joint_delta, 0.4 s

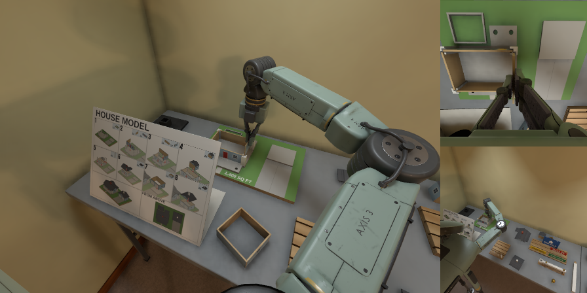R joints 27 102 -85 86 -78 96 61, 762 162 876, 0 0 -100, -1 -100 0, 3. Torso joints 582. Base. Camera 232 35 1318, 67 31 -67, 42 -91 0

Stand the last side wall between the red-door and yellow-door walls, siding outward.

R502475488512476485506497 B500500500
